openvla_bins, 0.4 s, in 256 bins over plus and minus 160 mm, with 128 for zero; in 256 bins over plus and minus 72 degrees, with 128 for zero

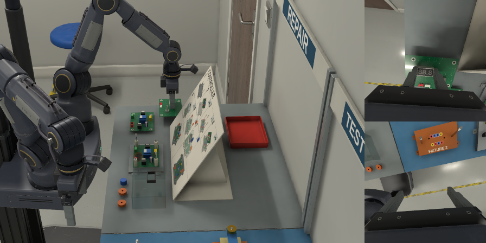R -271 215 1367, 0 83 55, -7 55 -83, 110. L -40 -75 2103, 0 83 55, 4 55 -83, 39. Base. Camera 2002, 0 -83 -55

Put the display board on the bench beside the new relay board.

128 128 128 128 128 128 255 128 145 140 128 128 128 65 128 128 128
